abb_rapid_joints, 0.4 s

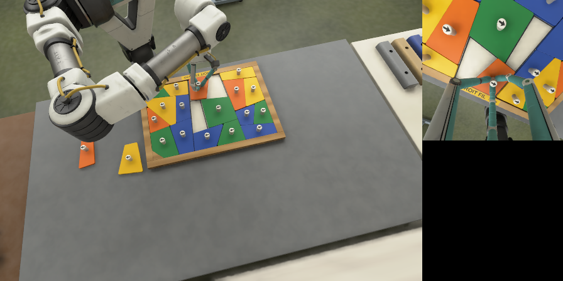R joints 103 12 -86 110 -83 96 31, 361 80 33, -1 -5 -100, -38 -92 5, 10, tips 0 -10 198, 11 6 199, -9 5 199. Torso joints 232. Base. Camera 807 -151 700, -33 19 -92, 58 82 -4
MoveAbsJ [102.9,11.8,-85.5,110.2,-83.4,96.4,31.1], vmax, fine, tool0;
g_MoveTo 9.7;
Set_thumb [0.0,-10.2,198.4];
Set_index [11.2,6.3,199.0];
Set_middle [-9.3,5.2,199.2];
Set_torso [231.7];
Set_base [0.0,0.0,0.0];

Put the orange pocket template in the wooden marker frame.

MoveAbsJ [102.5,12.2,-85.8,111.2,-83.8,96.1,31.7], vmax, fine, tool0;
g_MoveTo 0.0;
Set_thumb [0.0,-5.8,196.9];
Set_index [3.2,0.3,196.1];
Set_middle [-2.6,1.7,196.6];
Set_base [0.0,-0.1,0.0];
